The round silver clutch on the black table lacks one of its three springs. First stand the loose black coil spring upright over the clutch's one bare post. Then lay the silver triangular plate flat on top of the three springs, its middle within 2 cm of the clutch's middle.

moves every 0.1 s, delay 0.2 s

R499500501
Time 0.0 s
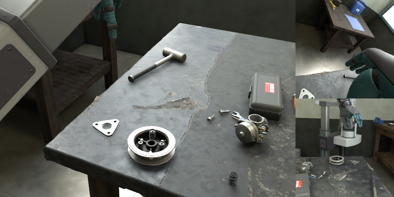C533 R474570431500600500466500594093t515490622i521603619m504605623r487605619l472601598e472532391

hold
Ri501500500r500493502l500498501
Ri502500500m501500500r500464501l501481507
Rm502500500r501442485l504457503
Ri502500500m502500500r503438464l509439482
Rr504460461l509450468
Rr503482471l507473470
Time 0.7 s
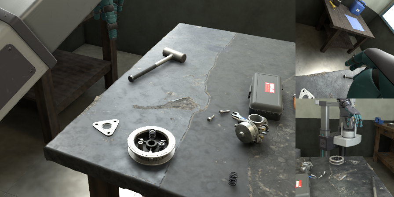C533 R474570431500600500466500594093t515490622i523603619m505605623r487572621l473583605e472532391

Rr501495487l503492483
Rr500498494
R504500498500501500500t500504500i500497501m500496500l501499497
R511500493500503500500t500507500i500494502m500493500r500500498
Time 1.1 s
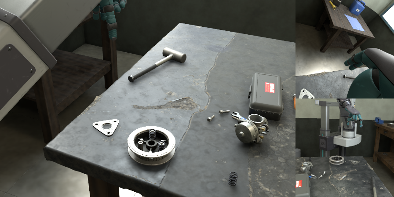C533 R474570431500600500466500594093t515490622i524603619m506605623r491532581l481533574e472532391

R519500488500506500500t500510500i500491503m500490500
R528500482500509500500t500511500i500492502m500489500
R535500478499510500500t500511500i500491502m500489500
R540500475499512499500t500512500i500491501m500489500
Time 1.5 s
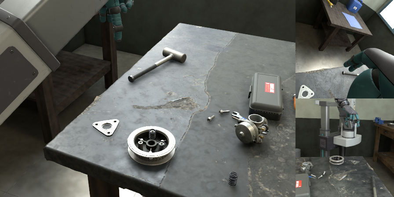C533 R479570427500600500471499596086t515497622i524598621m506599623r491531578l481532571e475533387

R542501473500513499500t500510500i500490501m500489500
R542503472500513500500t500508500i500489500m500488500
R543508473499513500500t500506500i500489500m500488500
R541513474499512499500t500505500i500489500m500489500
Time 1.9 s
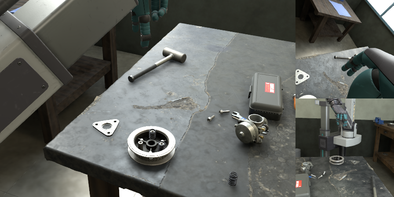C533 R496570416500600501489499599061t515510622i524586623m506585623r491531578l481532571e486533377

R539518474499513499500t500505500i500495500m500495500
R538521475499513499500t500506500i500495500m500496500
R537526477500513499500t500507500i500496500
R534531478500513499500t500500499i499497500m500497499
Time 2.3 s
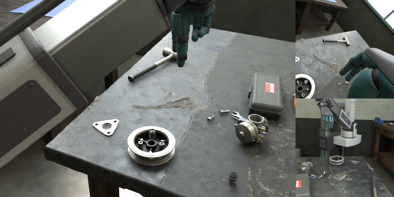C533 R515575404499600500508500600041t515517622i524574623m506572623r491531578l481532571e497537366

R531536480499513499500t501515496i499489498m500490497r500499497l501500498
R528539482499513499500t500502500i500499500m501500500r500500499l501500500
R525542484499513499500t500505500i500498500m500499500
R521544486500513499500t501512497i499495499m500496499r500499497l501500498
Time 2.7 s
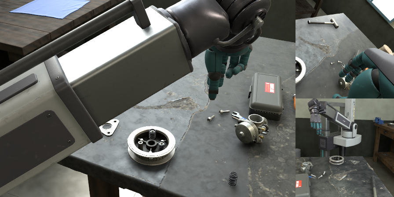C533 R531589393499600500528500596030t515523621i523569623m506568622r491531578l481532570e505548357

R516547489500513499500t500498501i500503501m500503501r500500501l501500501
R513548492499513499500i500504500r500500501
R509545495499510499500t499491502i501506501
R505540497500507499500l500501501
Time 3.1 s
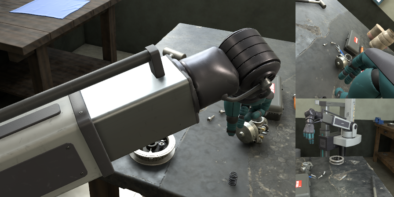C533 R541608387499600501546500589015t516534620i523564622m506564621r491531576l482532569e509565352

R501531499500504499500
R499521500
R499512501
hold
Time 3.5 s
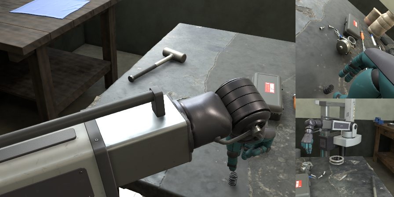C533 R544626385500600501556500583030t515525622i524570623m506570623r491531578l481532571e508579352

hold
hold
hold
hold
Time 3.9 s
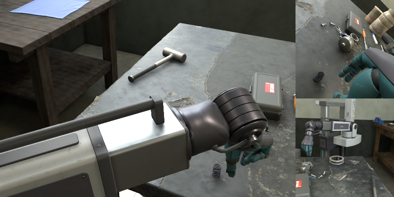C533 R544629385500600500556500583030t515525622i524570623m506570623r491531578l481532571e508582352

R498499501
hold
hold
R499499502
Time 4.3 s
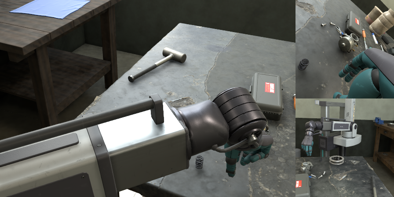C533 R544629385500600500556500583030t515525622i524570623m506570623r491531578l481532571e508582352

R494499506
R487500511
R480500517
R475500522
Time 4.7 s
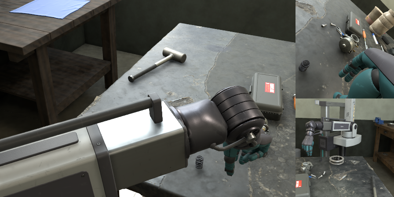C533 R543629386500600500556500583030t515525622i524570623m506570623r491531578l481532571e507582353

R474500523
R476501521
R482502516
R488502511
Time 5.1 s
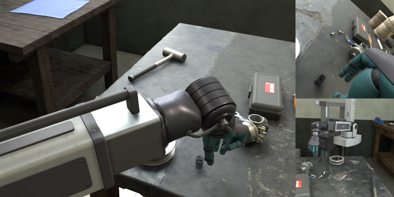C533 R533629394500600500556500583030t515525622i524570623m506570623r491531578l481532571e498582359

R493501506
hold
hold
hold
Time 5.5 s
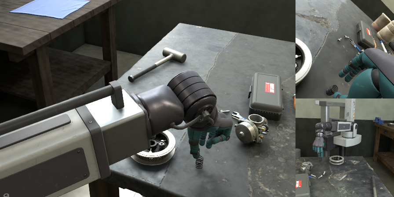C533 R527630399500600500556500583030t515525622i524570623m506570623r491531578l481532571e493583363

R500505500
R499510499
R499511500
R499510500
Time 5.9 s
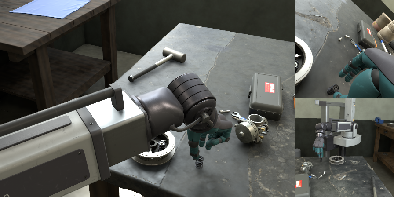C533 R528632399500600500556500583030t515525622i524570623m506570623r491531578l481532571e493584363

R500508500
R500507500
R499504501
hold
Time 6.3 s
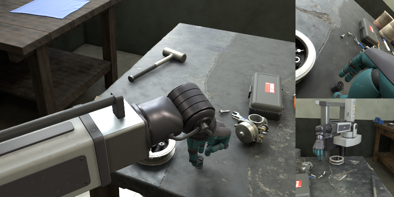C533 R528636399500600500556500583030t515525622i524570623m506570623r491531578l481532571e493588363

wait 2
Rt500504500i500495500m500496500
Rt500505500i500493500m500494500
Rt500505500i500493499
Rt500504500i500493499m500494500
